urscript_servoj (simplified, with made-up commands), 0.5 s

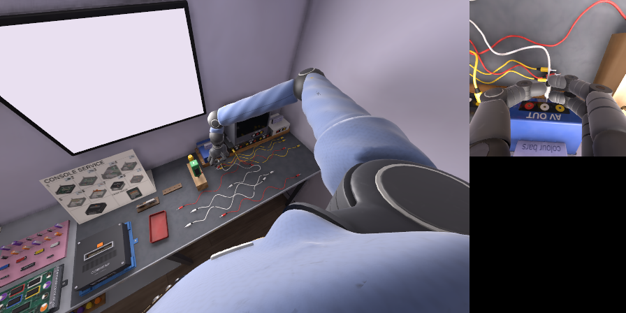R joints 78 41 -110 99 -61 -17 54, 722 -248 71, 8 0 -100, -2 100 0, 2, tips 0 -13 159, 15 9 161, -15 12 161. Torso joints 938. Base. Head -29 52. Camera 124 -44 926, 54 -29 -79, -48 -88 0
servoj([1.3668, 0.7227, -1.9162, 1.7290, -1.0711, -0.2960, 0.9451])
rq_move(252)
set_thumb([0.000, -0.013, 0.159])
set_index([0.015, 0.009, 0.161])
set_middle([-0.015, 0.012, 0.161])
set_torso([0.938])
set_base([0.000, 0.000, 0.0000])
set_head([-0.4994, 0.8996])

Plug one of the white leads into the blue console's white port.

servoj([1.3661, 0.7070, -1.9076, 1.6882, -1.0828, -0.2785, 0.9565])
rq_move(255)
set_thumb([0.000, 0.004, 0.147])
set_index([0.015, -0.006, 0.151])
set_middle([-0.015, -0.003, 0.152])
set_base([0.000, 0.000, -0.0004])
